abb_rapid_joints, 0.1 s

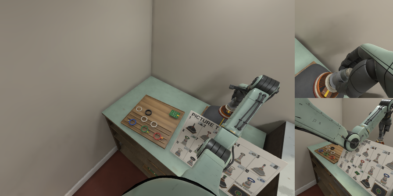R joints 20 47 80 9 -89 -13, 788 -209 249, 2 -2 -100, 100 -8 2, 27, tips 19 32 148, 31 78 150, 9 78 150, -14 52 67. Torso joints 599. Base. Camera 101 35 820, 62 30 -72, 43 -90 0
MoveAbsJ [20.4,46.6,80.0,9.3,-89.3,-13.2], vmax, fine, tool0;
g_MoveTo 27.3;
Set_thumb [19.1,31.5,148.4];
Set_index [30.7,78.2,149.6];
Set_middle [8.6,77.6,149.7];
Set_ring [-13.6,52.2,67.0];
Set_torso [598.7];
Set_base [0.0,0.0,0.0];

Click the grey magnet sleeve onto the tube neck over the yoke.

MoveAbsJ [20.5,46.2,79.6,9.3,-88.8,-13.4], vmax, fine, tool0;
g_MoveTo 11.7;
Set_thumb [21.0,57.6,140.4];
Set_index [28.6,64.4,145.6];
Set_middle [7.1,63.5,143.7];
Set_ring [-13.6,51.4,67.5];
Set_base [-0.2,0.0,0.0];
